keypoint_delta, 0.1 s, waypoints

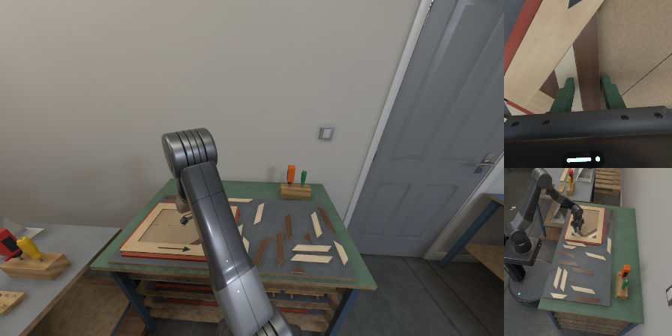R -213 669 568, 0 100 0, -66 0 75, 39. Base. Camera 1517, 0 47 88, 100 0 0

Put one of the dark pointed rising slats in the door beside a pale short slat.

R500500500501500496496500503 B500501500
